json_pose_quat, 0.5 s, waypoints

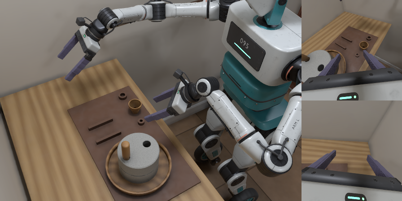R 762 -286 1079, 74 -2 -67, -3 -100 0, 128. L 506 -10 999, 52 -48 -70, -68 -74 0, 93. Base. Camera 836 663 1869, -29 -61 -74, -91 41 2
{"right": {"position": [0.762, -0.286, 1.079], "rotation": [0.007, 0.914, -0.012, 0.405], "gripper": 0.128}, "left": {"position": [0.506, -0.010, 0.999], "rotation": [0.140, 0.860, -0.336, 0.359], "gripper": 0.093}, "base": [0.000, 0.000, 0.000]}

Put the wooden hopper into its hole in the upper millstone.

{"right": {"rotation": [0.007, 0.914, -0.011, 0.405]}, "left": {"position": [0.504, -0.114, 0.932], "rotation": [0.160, 0.841, -0.379, 0.352]}}
